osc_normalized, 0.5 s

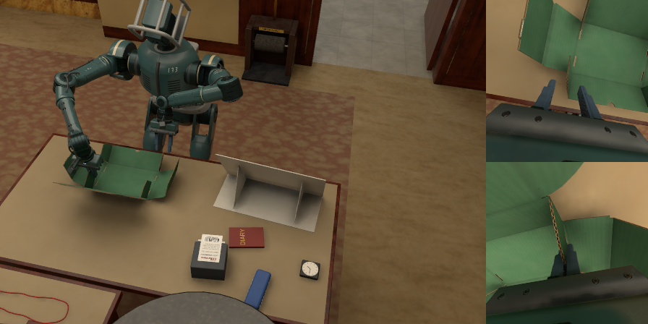R 547 -153 57, -13 -1 -99, 3 -100 1, 2. L 373 94 110, 40 1 -92, 4 -100 0, 43. Base. Camera 1647 741 1470, -68 -16 -72, -25 97 2

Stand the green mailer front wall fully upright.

[0.000, 0.000, 0.000, 0.000, 0.000, 0.000, 0.99, 0.033, 0.000, -0.113, 0.022, -0.249, 0.001, 0.21, 0.000, 0.000, 0.000]
